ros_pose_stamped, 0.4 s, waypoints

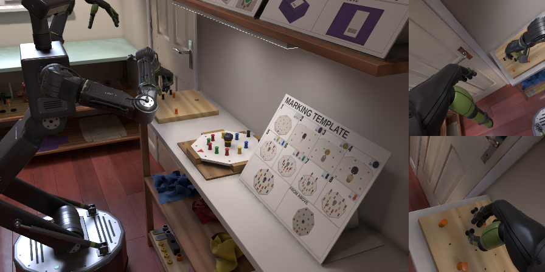R 495 10 62, 7 4 -100, 82 57 8, 22, tips 15 28 124, 24 65 125, 7 66 125, -10 40 66, -21 39 59. L 288 176 343, 0 0 -100, -100 0 0, 96, tips 15 12 123, 21 -106 124, 4 -106 125, -13 -107 122, -28 -104 102. Base. Camera -25 -1737 685, 35 84 -42, 92 -38 0
right_pose: {position: {x: 0.4950, y: 0.0100, z: 0.0624}, orientation: {x: 0.463, y: 0.885, z: 0.032, w: 0.022}}
right_gripper: {position: 0.0221}
right_thumb: {thumb_x: 0.0148, thumb_y: 0.0282, thumb_z: 0.1244}
right_index: {index_x: 0.0236, index_y: 0.0651, index_z: 0.1252}
right_middle: {middle_x: 0.0066, middle_y: 0.0656, middle_z: 0.1252}
right_ring: {ring_x: -0.0095, ring_y: 0.0400, ring_z: 0.0656}
right_little: {little_x: -0.0214, little_y: 0.0389, little_z: 0.0594}
left_pose: {position: {x: 0.2878, y: 0.1764, z: 0.3428}, orientation: {x: 0.707, y: -0.707, z: 0.000, w: 0.000}}
left_gripper: {position: 0.0960}
left_thumb: {thumb_x: 0.0150, thumb_y: 0.0120, thumb_z: 0.1231}
left_index: {index_x: 0.0211, index_y: -0.1056, index_z: 0.1242}
left_middle: {middle_x: 0.0040, middle_y: -0.1062, middle_z: 0.1253}
left_ring: {ring_x: -0.0126, ring_y: -0.1069, ring_z: 0.1215}
left_little: {little_x: -0.0281, little_y: -0.1044, little_z: 0.1022}
base: {forward: 0.0000, left: 0.0000, turn_left: 0.000}

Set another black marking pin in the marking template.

right_pose: {position: {x: 0.4951, y: 0.0080, z: 0.0613}, orientation: {x: 0.463, y: 0.885, z: 0.032, w: 0.022}}
right_gripper: {position: 0.0225}
right_thumb: {thumb_x: 0.0147, thumb_y: 0.0279, thumb_z: 0.1239}
right_index: {index_x: 0.0239, index_y: 0.0652, index_z: 0.1250}
right_middle: {middle_x: 0.0066, middle_y: 0.0649, middle_z: 0.1249}
right_ring: {ring_x: -0.0096, ring_y: 0.0399, ring_z: 0.0656}
right_little: {little_x: -0.0212, little_y: 0.0389, little_z: 0.0591}
left_pose: {position: {x: 0.2878, y: 0.1766, z: 0.3428}, orientation: {x: 0.707, y: -0.707, z: -0.001, w: 0.000}}
